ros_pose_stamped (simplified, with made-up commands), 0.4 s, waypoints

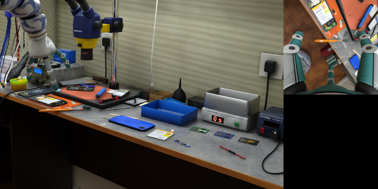R 681 183 133, 37 6 -93, 46 -88 13, 142, tips 0 -82 147, 70 41 147, -70 41 147. Camera -136 -843 421, 77 59 -26, 61 -79 4
pose: {position: {x: 0.6812, y: 0.1833, z: 0.1331}, orientation: {x: 0.950, y: 0.247, z: 0.188, w: 0.018}}
gripper: {position: 0.1421}
thumb: {thumb_x: 0.0000, thumb_y: -0.0821, thumb_z: 0.1466}
index: {index_x: 0.0705, index_y: 0.0407, index_z: 0.1467}
middle: {middle_x: -0.0704, middle_y: 0.0409, middle_z: 0.1466}

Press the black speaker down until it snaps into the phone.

pose: {position: {x: 0.6779, y: 0.1823, z: 0.1353}, orientation: {x: 0.951, y: 0.249, z: 0.184, w: 0.027}}
thumb: {thumb_x: 0.0000, thumb_y: -0.0819, thumb_z: 0.1472}
index: {index_x: 0.0708, index_y: 0.0410, index_z: 0.1466}
middle: {middle_x: -0.0712, middle_y: 0.0418, middle_z: 0.1466}
